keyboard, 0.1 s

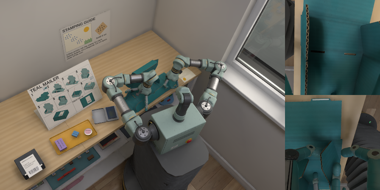R 350 1486 1220, -20 97 -17, 21 -12 -97, 35, tips 0 -28 133, 25 14 133, -11 17 128. L 148 1492 1100, -21 98 -4, -97 -20 17, 142, tips 0 108 128, 95 -55 129, -96 -52 129. Base. Camera 2360, 9 79 60, 99 -11 0

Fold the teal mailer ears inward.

R> s6 z14 middle -3 0 0 L> middle 0 -1 0
